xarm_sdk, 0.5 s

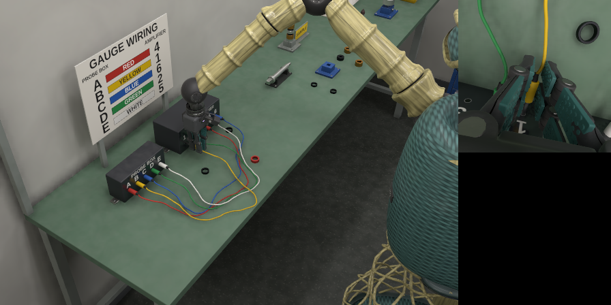R 833 -236 53, 0 0 -100, 39 92 0, 12. Base. Camera 454 1111 1226, 15 -74 -65, -98 -19 0
arm.set_servo_cartesian([832.7, -236.4, 53.1, -179.9, -0.3, 157.3])
arm.set_gripper_position(93)
base.move(0.0, 0.0, 0.0)

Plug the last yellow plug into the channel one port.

arm.set_servo_cartesian([845.0, -241.4, 53.9, -179.9, 0.0, 157.2])
arm.set_gripper_position(3)
